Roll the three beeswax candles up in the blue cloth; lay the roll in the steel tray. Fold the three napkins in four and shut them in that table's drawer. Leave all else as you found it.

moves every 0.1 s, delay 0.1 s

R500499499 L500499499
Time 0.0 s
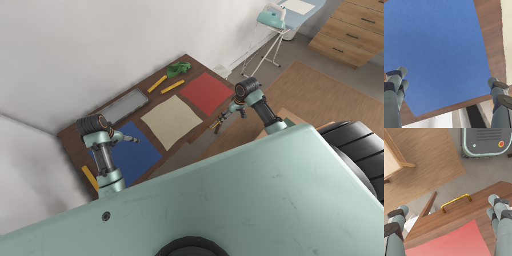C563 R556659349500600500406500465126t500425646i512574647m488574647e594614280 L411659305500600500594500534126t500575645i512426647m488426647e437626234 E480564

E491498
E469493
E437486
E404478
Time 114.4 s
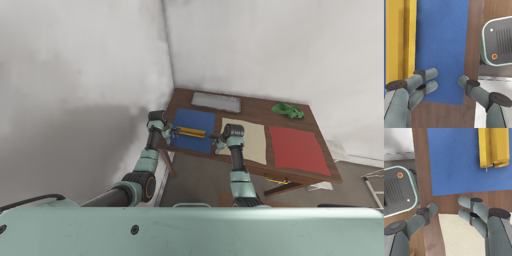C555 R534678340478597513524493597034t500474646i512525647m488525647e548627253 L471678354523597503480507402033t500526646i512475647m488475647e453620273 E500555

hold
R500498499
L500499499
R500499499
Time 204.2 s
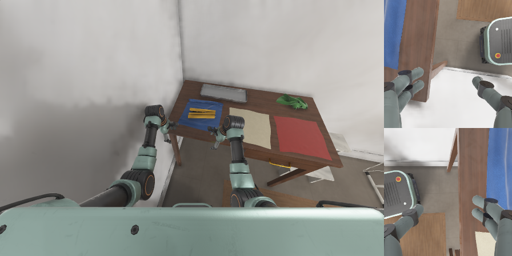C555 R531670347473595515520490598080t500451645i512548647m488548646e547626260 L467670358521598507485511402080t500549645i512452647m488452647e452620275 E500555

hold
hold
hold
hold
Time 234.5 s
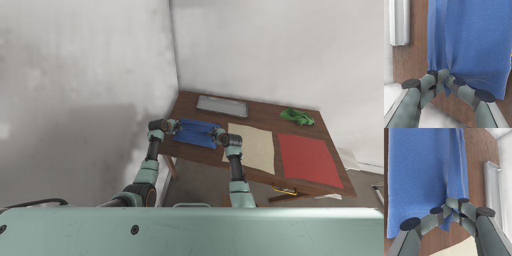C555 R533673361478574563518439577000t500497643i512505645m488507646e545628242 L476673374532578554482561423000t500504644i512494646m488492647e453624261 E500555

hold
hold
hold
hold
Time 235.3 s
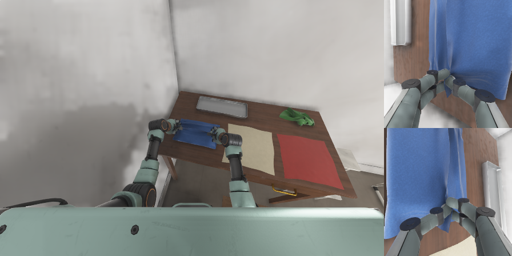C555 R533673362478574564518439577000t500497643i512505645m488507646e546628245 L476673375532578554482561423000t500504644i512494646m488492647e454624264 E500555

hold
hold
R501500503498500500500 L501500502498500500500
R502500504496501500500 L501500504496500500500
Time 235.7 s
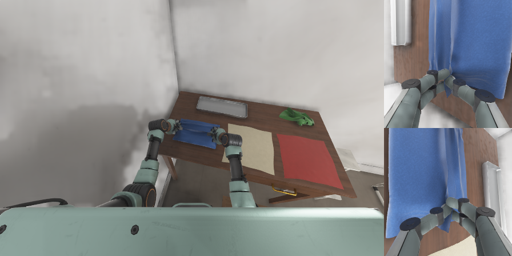C554 R533673363478574563518440578000t500497643i512505645m488507646e546628246 L476673376532578553482560422000t500504644i512494646m488492647e454624265 E500555

R503500506495501500500 L500500506495500501500
R503500507495501500500 L500501507495501501500
R503501507494500500500 L501501507494501500500
R503501507494500500500 L501500507494500500500
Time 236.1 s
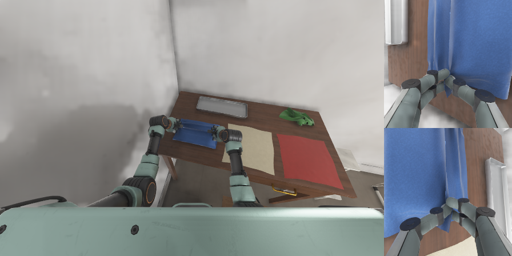C555 R534674366478579557519446582000t500497643i512505645m488507646e548627253 L477674379532583546481553418000t500504644i512494646m488492647e453621272 E500555

R503501507493501500500 L501500507494500501500
R503501507493501500500 L501501506493501501500
R503501506494501500500 L501501506494501500500
R502502505494501500500 L500501505494500500500
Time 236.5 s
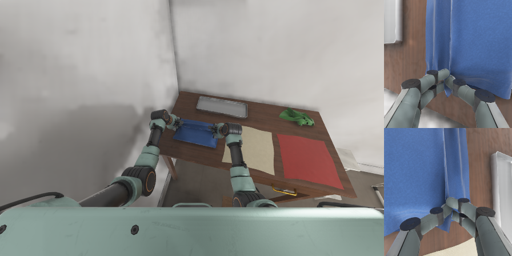C555 R535675369479584550520454586000t500497643i512505645m488507646e549626260 L477675382532587539480546414000t500504644i512494646m488492647e452616281 E500555

R501502504495501500500 L500502503495500501500
R501503503496501500500i500490496 L500502502496500501500
R502504502496500500500 L501504501496500501500
R502504502496500500500 L500505502496500501500
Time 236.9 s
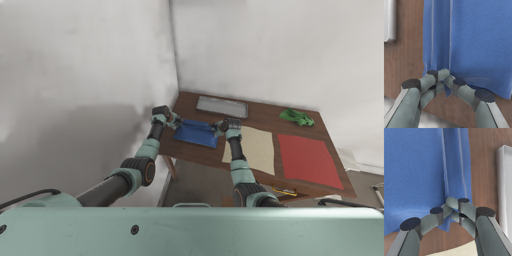C555 R536677371479588543521461590000t500497643i512505645m488507646e550624266 L477677383531590531479538410000t500504644i512494646m488492647e452612286 E500555

R501505502496500500500t500510495m500490496 L500505502496500501500
R501505502496501500500 L500505502496500501500t500493497i500506497m500507497
R501506501496501500500 L500505501497500501500t500492496i500508496m500508496
R500505501496500500500 L500504500497500501500t500494497i500506497m500507497
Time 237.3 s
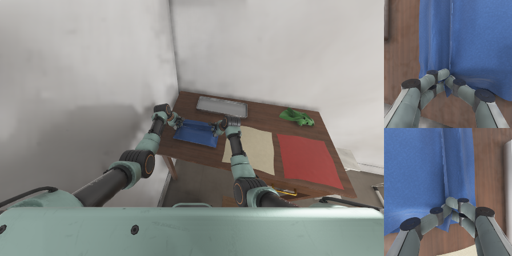C555 R536679371479590538522466592000t500497643i512505645m488506646e551622270 L478679384530592526479533408000t500503644i512494646m488492647e452607292 E500555

R500504501497500500500 L499504500497500501500t500492496i500507497m500508497
R501503501498500500500 L499502500498500501500t500491495i500509496m500509496
Lt500495498i500505498m500506498
L500499499t500494497i500506497m500507497
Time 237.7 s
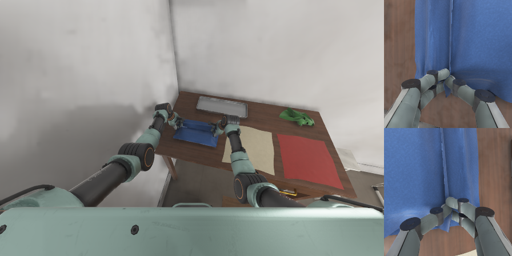C555 R536682372479592534522470593000t500497643i512505646m488506646e552621272 L478681385529593523478529407000t500503644i512495646m488492647e452604295 E500555

Rm500490495 L500499499500500500500t500492497i500507497m500508497
Lt500490495i500509496m500509496
Lt500489494i500510495m500511495
Lt500489494
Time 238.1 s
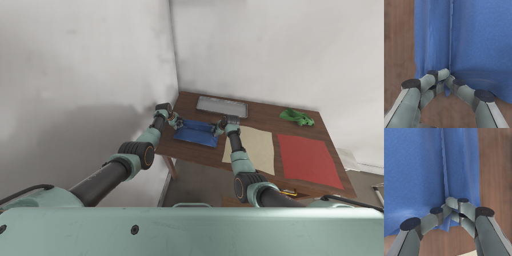C555 R536681372479592534522470593000t500497643i512505646m488506646e552621272 L478682385529593523479529407000t500503644i512495646m488492647e452604296 E500555

R500499500t500505497i500495497m500495497 Lt500494496i500506497m500507496
R499500500t500494501i500504500m500503500 L500499499t500505500i500497500m500499499
R499500501t500487503i500510501m500508501 L501499500t500513501i500491500m500493500
Rt500486503i500511501m500509501 L502499500t500514502i500489501m500492501
R500499502 L502500500m500493501
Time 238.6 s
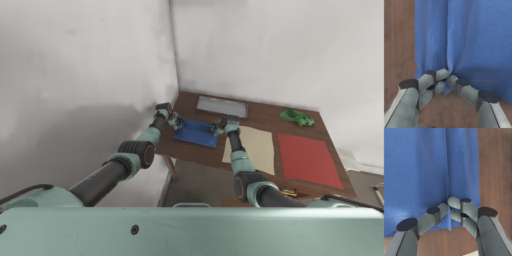C555 R536682373479592534522470593008t500487645i512512646m488512646e551621273 L478682385528593523478529407008t500513645i512488646m488487646e452603297 E500555

R500499502m500504500 L502499501
R500498503t500492500i500508500m500509500 L502498502501500500500t500508500i500492500m500491500
R501498503502500499500 L502497503502500499500
R501497504m500506500 L501497504503500499500i500494500m500494500
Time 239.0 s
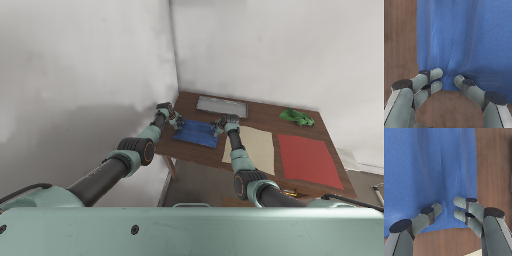C555 R536682375480591535521469593027t500477646i512521646m488522647e552620274 L479682387529592524479531407027t500523645i512479647m488478647e452601298 E500555

R501497505502500499500 L501496504
R501496505502500499500 L501495504502500500500
R501495503502500500500t500496500i500504500m500504500 L501494503502500500500t500504500i500496500m500496500
R501493501501501500500t500488500i500513500m500512500 L501494499t500512500i500488500m500488500
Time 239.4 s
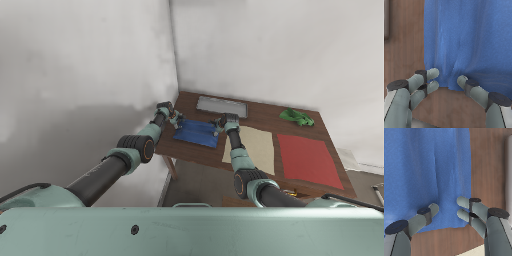C555 R537680377481591537521467592031t500475646i512523646m488523647e552620275 L479681390529592527479534408031t500525645i512477647m488476647e452599299 E500555

R501492498t500480500i500520500m500520500 L500492497499500499500t500520500i500480500m500480500
R501490496500500499500t500479500i500522500m500521500 L500491497498500500500t500521500i500479500m500479500
R502488495i500515500m500515500 L499489498498500500500
R503486494500500499500 L500488498498500500500
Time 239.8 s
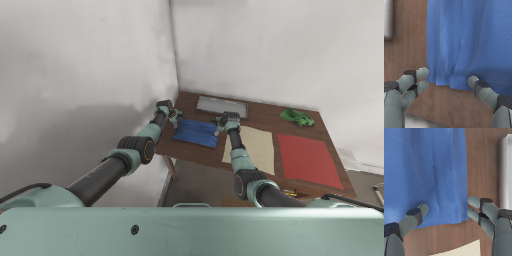C555 R538677376482591538521466592074t500454646i512545647m488545647e551620274 L480677389529592525479532408074t500547646i512455647m488455647e452600299 E500555

R504485493 L500487497
R504484493 L500486497499501500500
R504483492 L500487496498501500500i500499500
R504483492500500499500 L500486497498500500500
